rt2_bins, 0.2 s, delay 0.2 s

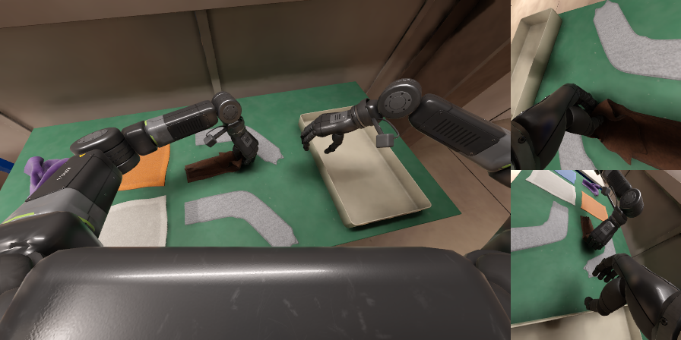R 381 -195 973, 0 1 -100, 27 96 1, 46, tips 15 16 124, 21 77 125, 4 77 125, -13 78 122, -28 80 109. L 417 56 857, 16 28 -94, 46 83 33, 4, tips 17 -41 123, 20 -61 126, 4 -58 126, -12 -54 122, -28 -55 109. Base. Head 0 60. Camera 66 -2 1406, 48 0 -88, 0 -100 0

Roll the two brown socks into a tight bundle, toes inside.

0 128 128 128 128 128 128 134 128 128 128 128 128 128 128 128 128 128 128 128 128 128 128 128 131 132 115 133 137 255 128 128 128 128 128 128 128 128 128 128 128 128 128 128 128 128 128 128 128 128
